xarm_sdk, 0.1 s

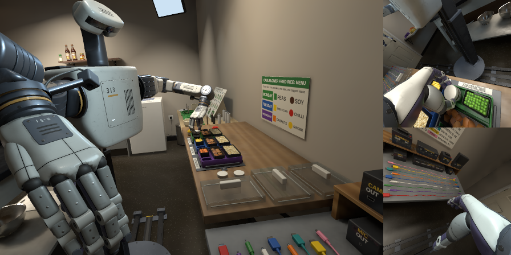R 440 -420 231, 0 0 -100, 98 -18 0, 96, tips 15 -12 123, 21 106 124, 4 106 125, -13 107 122, -28 104 102. L 229 441 80, -2 2 -100, 26 97 2, 33, tips 16 -21 124, 24 -70 125, 6 -69 125, -10 -43 56, -22 -41 51. Base. Camera 655 -561 400, -40 88 -27, 92 40 -7
right.set_servo_cartesian([440.2, -420.2, 230.9, 179.8, -0.2, 79.8])
right.set_gripper_position(850)
right.move_thumb(15.0, -12.0, 123.1)
right.move_index(21.1, 105.6, 124.2)
right.move_middle(4.0, 106.3, 125.3)
right.move_ring(-12.5, 106.7, 121.6)
right.move_little(-28.1, 104.4, 102.2)
left.set_servo_cartesian([229.0, 440.6, 79.6, 179.1, -1.2, 165.1])
left.set_gripper_position(296)
left.move_thumb(16.0, -20.9, 124.5)
left.move_index(24.4, -70.2, 125.3)
left.move_middle(6.0, -68.5, 125.2)
left.move_ring(-9.9, -42.9, 55.7)
left.move_little(-21.6, -41.4, 50.9)
base.move(0.0, 0.0, 0.0)

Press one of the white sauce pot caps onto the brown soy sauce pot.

right.set_servo_cartesian([440.0, -420.3, 230.9, 179.8, -0.2, 79.8])
left.set_servo_cartesian([228.5, 439.9, 61.7, 178.5, -1.1, 165.4])
left.set_gripper_position(160)
left.move_thumb(17.0, -39.0, 120.5)
left.move_index(23.1, -62.3, 123.5)
left.move_middle(6.0, -58.6, 121.3)
left.move_ring(-10.2, -42.4, 55.8)
left.move_little(-21.1, -41.0, 51.8)
